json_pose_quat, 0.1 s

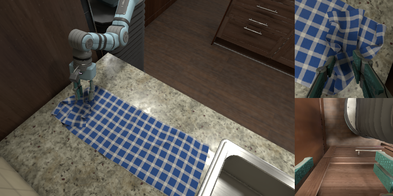R 222 -252 706, 0 0 -100, 0 100 0, 120. L 574 356 946, 35 7 -93, 42 -90 9, 38. Camera 747 768 1527, -46 -28 -85, -57 82 3
{"right": {"position": [0.222, -0.252, 0.706], "rotation": [0.000, 0.000, -1.000, 0.000], "gripper": 0.120}, "left": {"position": [0.574, 0.356, 0.946], "rotation": [0.005, 0.958, 0.221, 0.184], "gripper": 0.038}}

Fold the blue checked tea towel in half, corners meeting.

{"left": {"position": [0.574, 0.356, 0.945], "rotation": [0.008, 0.957, 0.221, 0.187]}}
